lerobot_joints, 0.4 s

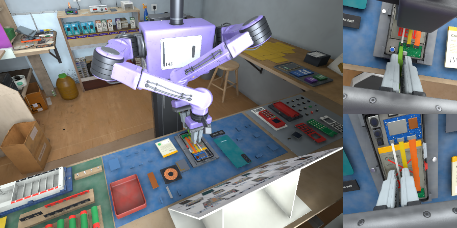R joints 101 22 65 101 74 80 46, 450 -34 34, 0 0 -100, 13 -99 0, 10. L joints 113 -2 61 118 49 84 106, 368 -44 48, 46 6 -88, 13 -99 0, 10. Torso joints 730. Base. Camera 955 -294 618, -75 22 -62, 28 96 0
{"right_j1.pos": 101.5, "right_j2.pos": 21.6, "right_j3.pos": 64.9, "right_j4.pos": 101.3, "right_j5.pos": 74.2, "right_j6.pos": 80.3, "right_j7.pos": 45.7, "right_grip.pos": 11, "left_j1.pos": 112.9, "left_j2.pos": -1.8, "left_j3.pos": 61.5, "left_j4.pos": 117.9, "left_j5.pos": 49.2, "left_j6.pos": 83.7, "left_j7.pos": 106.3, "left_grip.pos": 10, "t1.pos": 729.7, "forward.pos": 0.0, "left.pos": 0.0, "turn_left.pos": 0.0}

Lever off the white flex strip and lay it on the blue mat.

{"right_j1.pos": 100.9, "right_j2.pos": 21.5, "right_j3.pos": 64.7, "right_j4.pos": 101.1, "right_j5.pos": 74.0, "right_j6.pos": 79.8, "right_j7.pos": 45.9, "right_grip.pos": 11, "left_j1.pos": 112.7, "left_j2.pos": -1.9, "left_j3.pos": 61.2, "left_j4.pos": 117.9, "left_j5.pos": 48.8, "left_j6.pos": 83.3, "left_j7.pos": 106.4, "left_grip.pos": 0, "t1.pos": 730.2, "forward.pos": 0.0, "left.pos": 0.0, "turn_left.pos": 0.0}
